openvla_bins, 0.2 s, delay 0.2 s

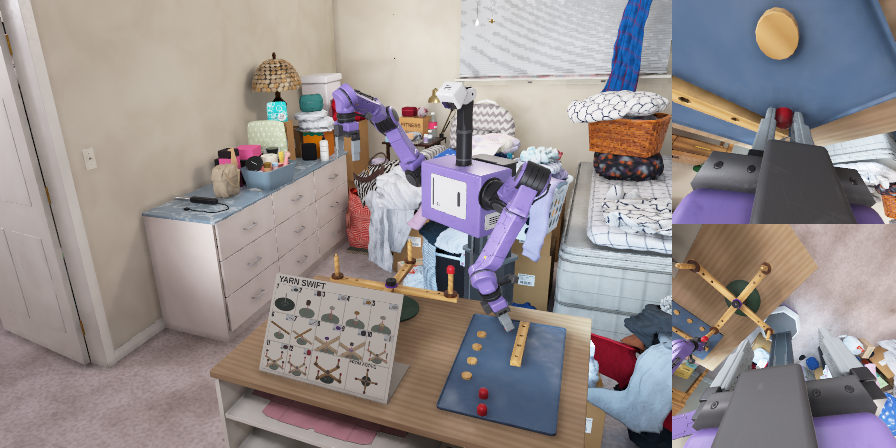R 44 -253 1934, 6 94 34, -52 -27 81, 94. L 566 330 1747, 49 80 34, -9 -34 94, 25. Base. Camera 1770, -6 -94 -34

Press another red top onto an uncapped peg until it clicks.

128 128 128 128 128 128 255 96 117 117 128 128 128 34 128 128 128
